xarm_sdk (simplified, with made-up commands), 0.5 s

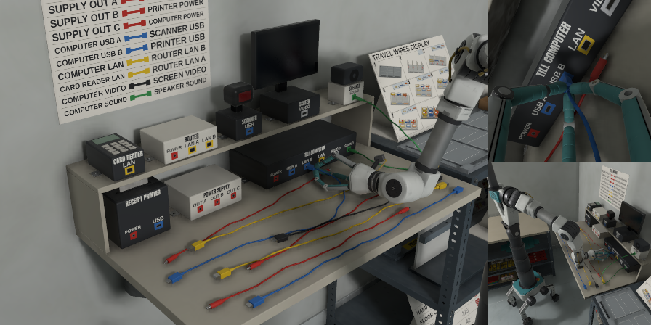R 493 -638 877, 87 -45 -19, -17 9 -98, 3, tips 0 -11 200, 6 3 199, -5 2 198. Base. Camera 107 860 1621, 35 -84 -42, -93 -38 -1
arm.set_servo_cartesian([493.5, -637.7, 877.4, -101.2, 0.3, -117.7])
arm.set_gripper_position(13)
arm.move_thumb(0.0, -10.9, 199.9)
arm.move_index(5.6, 3.1, 198.5)
arm.move_middle(-5.3, 2.1, 198.2)
base.move(0.0, 0.0, 0.0)

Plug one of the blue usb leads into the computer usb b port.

arm.set_servo_cartesian([505.4, -644.5, 875.8, -101.2, 0.3, -117.8])
arm.set_gripper_position(0)
arm.move_thumb(0.0, -0.2, 197.5)
arm.move_index(-9.0, -5.1, 193.6)
arm.move_middle(5.7, -2.6, 194.1)
base.move(0.0, 0.1, 0.0)
